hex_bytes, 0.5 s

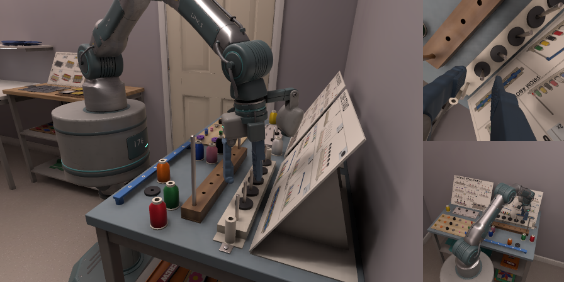R 100 289 529, 13 99 2, 98 -13 13, 50. Base. Camera 395, 0 37 93, 100 -1 0

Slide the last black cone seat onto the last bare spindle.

B3253B5F67F5853577710800800800
